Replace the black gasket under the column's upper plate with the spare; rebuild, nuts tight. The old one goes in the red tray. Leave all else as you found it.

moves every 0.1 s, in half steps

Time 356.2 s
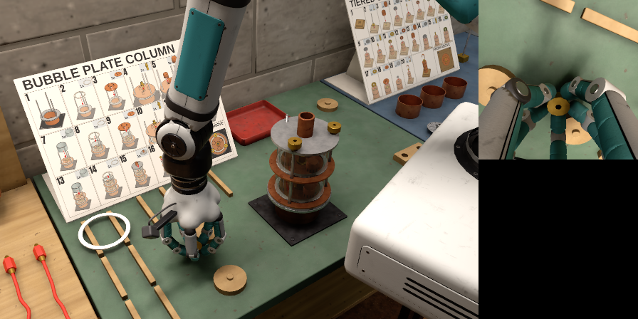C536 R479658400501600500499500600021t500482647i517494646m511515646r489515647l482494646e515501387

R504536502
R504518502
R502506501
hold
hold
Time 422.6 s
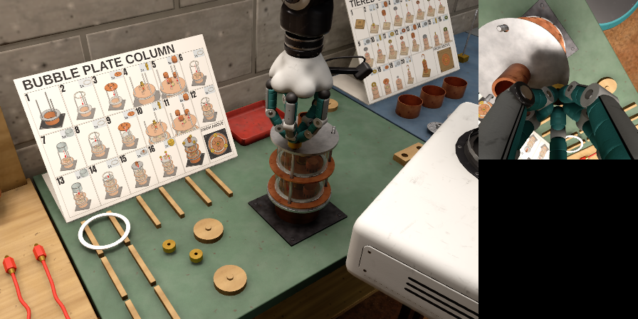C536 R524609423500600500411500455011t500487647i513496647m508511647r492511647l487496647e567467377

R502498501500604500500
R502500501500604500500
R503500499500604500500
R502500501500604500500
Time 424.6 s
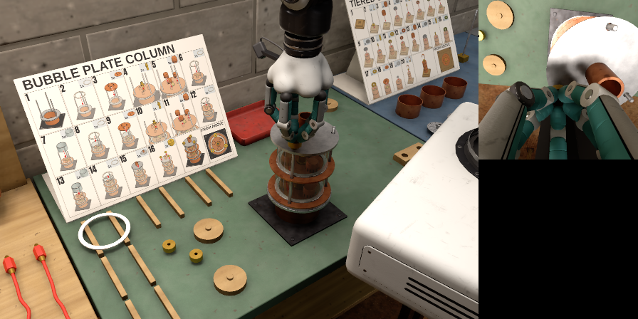C536 R524609423500600500594500466011t500487647i513496647m508511647r492511647l487496647e567467377

R502504501502578501500
R503512499500534500500
R503512499500480500500
R502510501500430500500
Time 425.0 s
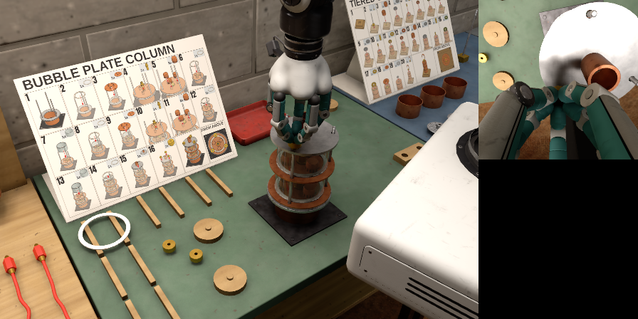C536 R524610423500600501586500450010t500487647i513496647m508511646r493510646l488495646e567467378

R502510501500402500500
R502510501500394500500i499501499
R502510501500392500500m499499500l500501500
R502510501500392500500l500502501
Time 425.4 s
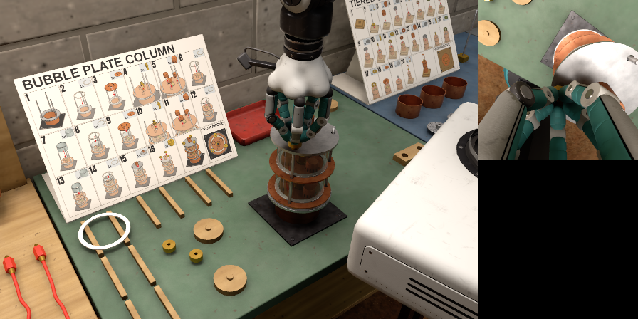C536 R524610423500600501595500532010t500487647i513496647m508511646r492510646l488495646e567467378

R502510501500392500500m499499501
R502510501500392500500i498501499r500501501
R504510502500394500500
R504510502498394499500i499500500r500501500
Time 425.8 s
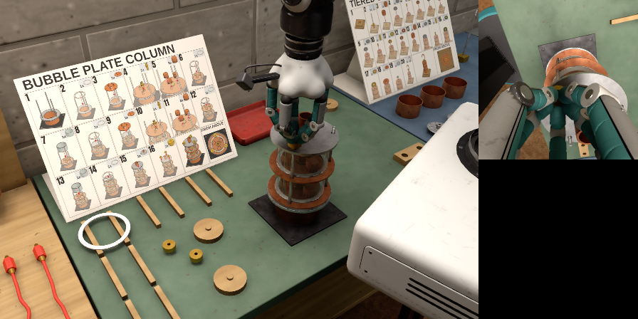C536 R524610423500600501544499590009t500487647i512496646m507510647r492510647l488495647e567467377

R502510501498392499500l500503500
R502510501500392500500
R502510501500392500500m501500500l500504500
R502510501500392500500m501501500r501500500
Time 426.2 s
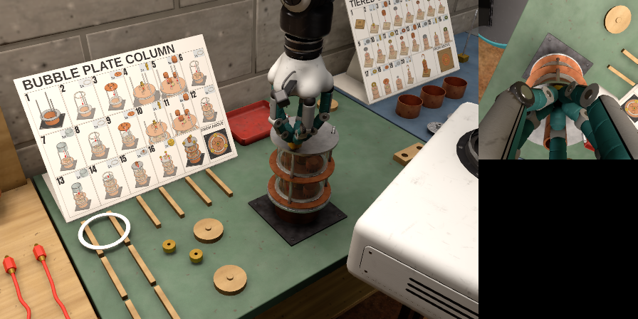C536 R524610423500600501476499597010t500487647i512496647m507510647r492511647l488495647e567467377

R502510501498392499500
R502510501498394499500l500504500
R502510501500394500500
R502510501500392500500l499504500
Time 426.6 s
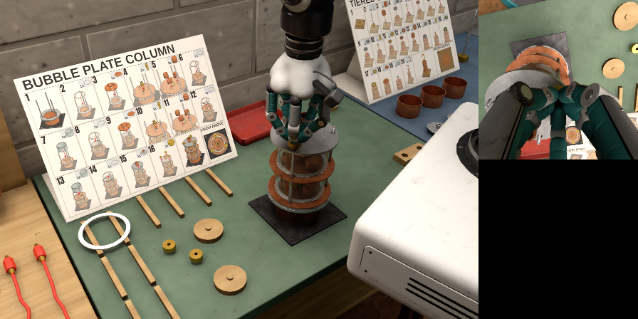C536 R524610423500600501410500543010t500487647i512496647m507510647r492511647l488495647e567467377

R502510501500392500500
R501510503498392499500
R502510501498392499500l499504500
R502510501500394500500r501499500
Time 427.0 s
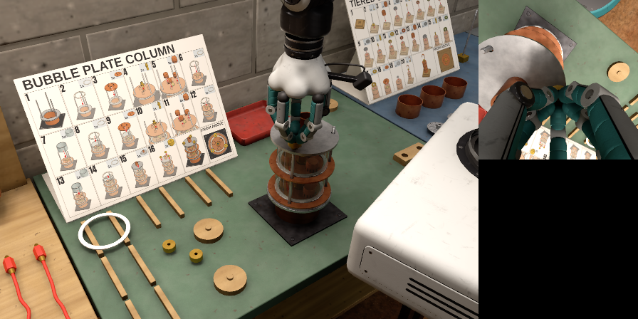C536 R524610423500600500406500465010t500487647i513496647m508510647r492511647l488497647e567467378

R502510501500394500500
R502510501500392500500l499502500
R502510501500392500500l499500500
R502510501500392500500l499499500
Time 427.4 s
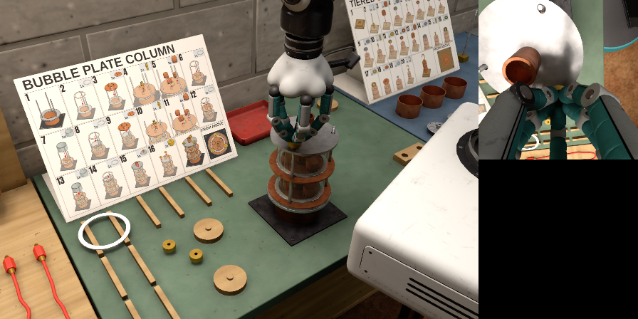C536 R524610423500600500459500409010t500487647i513496647m507510647r492510647l488497646e567467378

R502510501500392500500
R502510501500394500500i499499500
R502510501500394500500
R502510501500406500500
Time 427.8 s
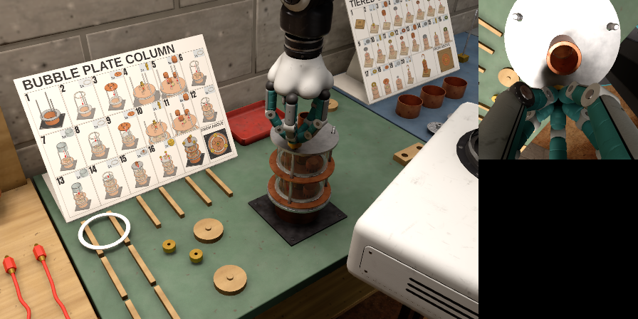C536 R524610423500600500535500406010t500487647i513496647m507510647r492510647l488496646e567467378

R502510501500444500500i498499500
hold
hold
R502502501
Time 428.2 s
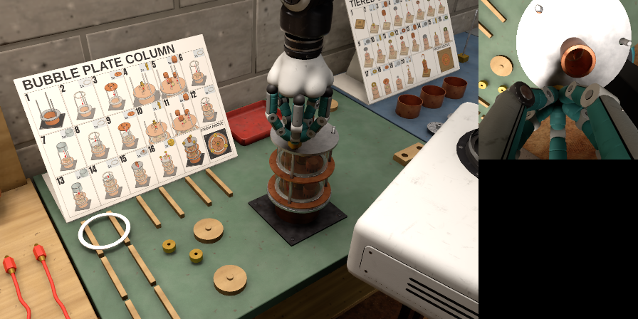C536 R524610423500600500548500413010t500487647i512496647m508510647r492510647l487496647e567467378

R502494501502506501500
R502494501502542501500
R502496501500582500500i500500499
R502498501500600500500
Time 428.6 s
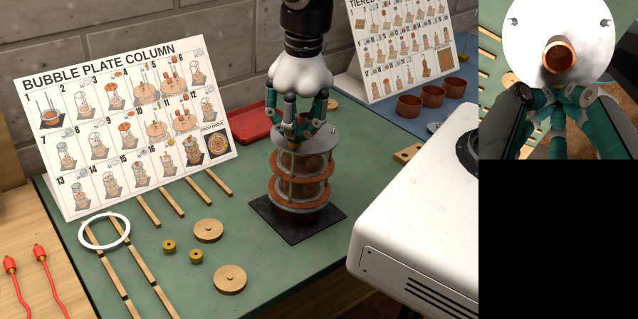C536 R524609423500600500509500400010t500487647i512496647m508511647r493510647l487496647e568467377

R502498501500604500500i501500500r500500499
R503498499500604500500
R503498499500604500500
R502500501500604500500
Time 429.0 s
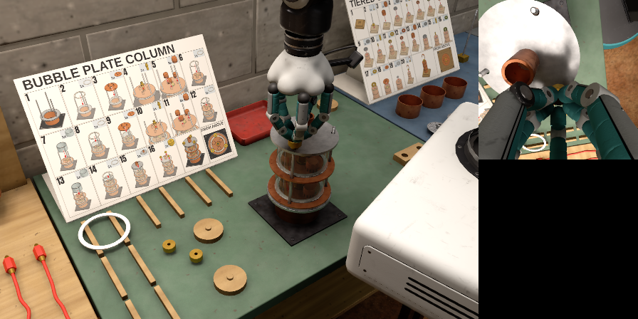C536 R524609423500600500436500423010t500487647i513496647m508511647r493510646l487496647e568467377

R502500501502606501500
R502500501502606501500
R503500499500604500500
R503498499499604502500
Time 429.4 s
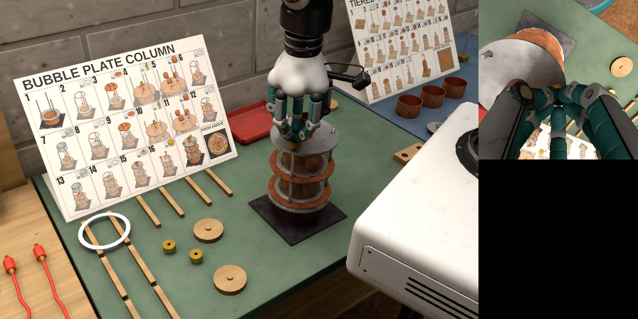C536 R524609423500600500400500492010t500487647i513496647m508511647r493510646l487496647e568467377

R502498501499604502500
R502500501500604500500
R502500501500604500500
R501498498500604500500
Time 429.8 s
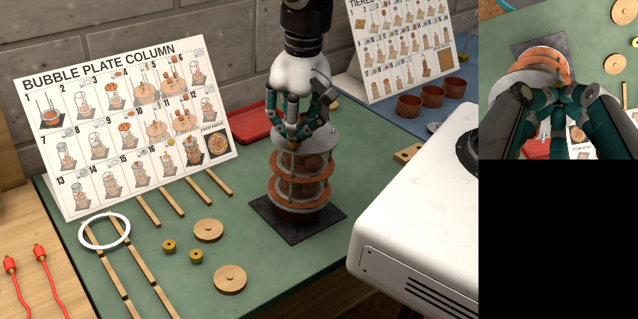C536 R524609423500600500418500558010t500487647i513496647m508511647r493510646l487496647e568467377

R503498499500606500500
R502500501500606500500
R502500501500604500500
R503500499502604501500
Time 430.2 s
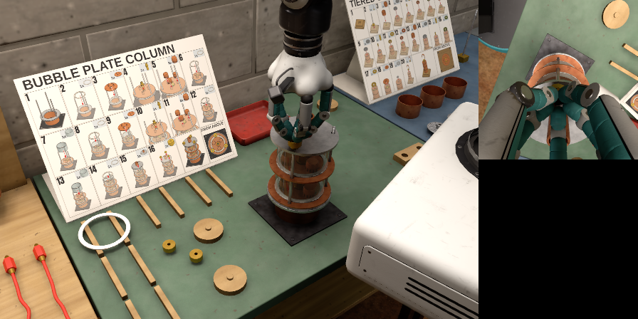C536 R524609423501600500484500599010t500487647i513496647m508511647r493510646l487496647e567467377

R503498499502604501500
R503498499499604502500
R502498501499604502500
R502500501500604500500
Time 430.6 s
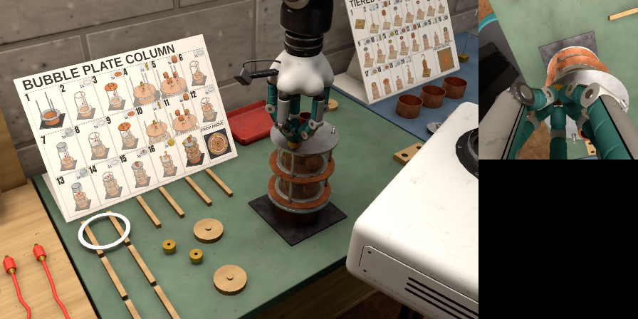C536 R524609423500600500567500574010t500487647i513496647m508511647r493510646l487496647e568467377

R502500501500606500500
R503500499500606500500
R503498499500604500500
R503498499502604501500
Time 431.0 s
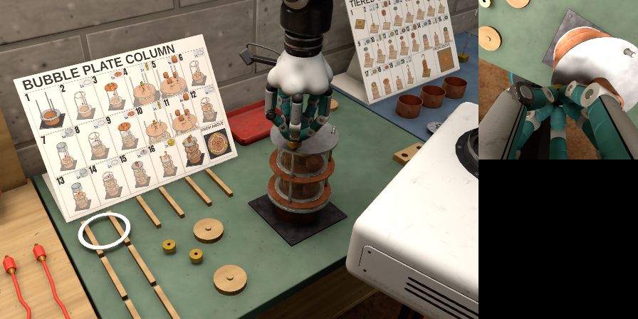C536 R524609423500600500600500504010t500487647i513496647m508511647r493510646l487496647e568467377

R502498501502604501500
R502500501500604500500
R502504501500578500500
R503512499500534500500
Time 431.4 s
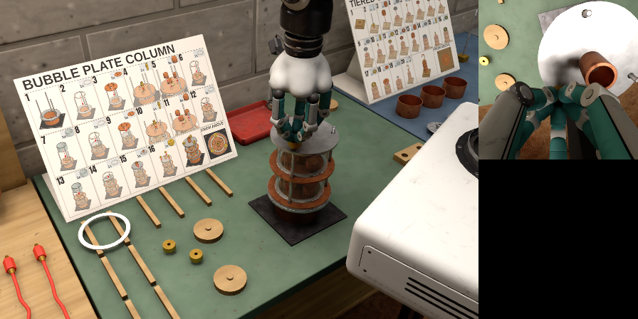C536 R524610423500600500583500444010t500487647i513496647m508511647r493510646l487496646e567467377

R503514499500480500500
R503510499500430500500
R503510499500404500500r500500501
R502510501500396500500l500501501
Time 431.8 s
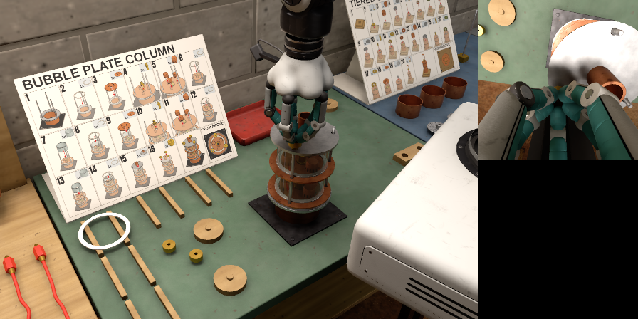C536 R524610423500600501600500492010t500487647i513496647m507510646r493510646l488495646e567467378

R502510501498394499500
R502510501500394500500m500500501
R502510501500394500500i499500500
R502510501500392500500
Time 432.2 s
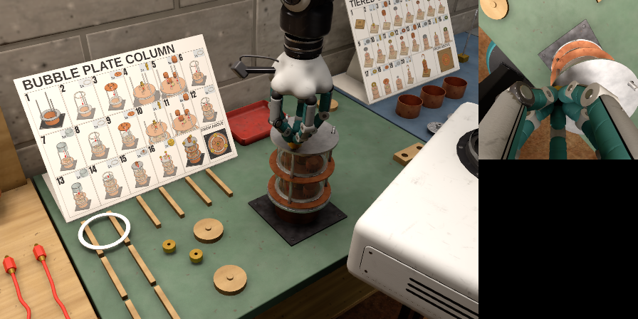C536 R524610423500600501582500557009t500487647i513496647m507510647r493510646l488495646e567467378

R502510501500392500500r500501501l500502501
R502510501500394500500
R502510501500394500500l499502501
R502510501500394500500m500501500r499502500
